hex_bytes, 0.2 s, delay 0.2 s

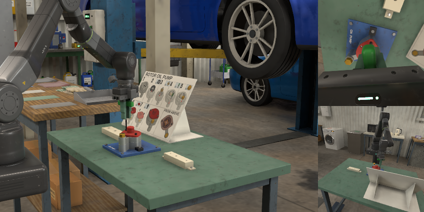R -137 365 1721, 0 100 0, 64 1 77, 17. Base. Camera 1298, 0 19 98, 100 1 0

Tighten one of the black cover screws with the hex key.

8008008007F8803757FFF800800800
